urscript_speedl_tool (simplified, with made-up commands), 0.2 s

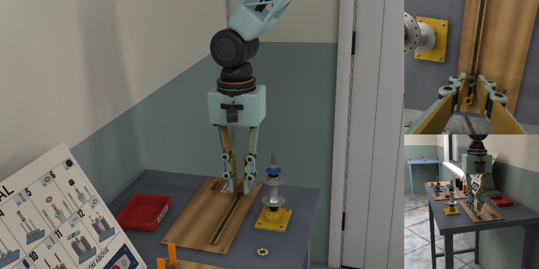R 60 564 1073, 0 100 0, -94 0 35, 23. Camera 612, -2 37 93, 100 6 0

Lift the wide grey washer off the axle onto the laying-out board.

speedl(in_tool([0.003, 0.000, 0.042, 0.04, 0.01, 0.00]), a=5)
rq_move(204)
